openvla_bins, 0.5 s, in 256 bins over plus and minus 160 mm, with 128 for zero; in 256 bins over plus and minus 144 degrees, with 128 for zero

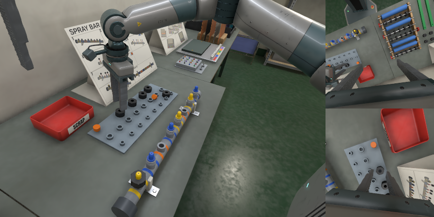R -153 -22 661, -9 78 62, -57 -55 61, 47. L -272 -49 264, -10 78 61, -63 43 -65, 128. Base. Camera 470, 10 -78 -61

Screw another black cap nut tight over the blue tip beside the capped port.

128 127 129 128 128 128 93 128 128 128 128 128 128 255 128 128 128
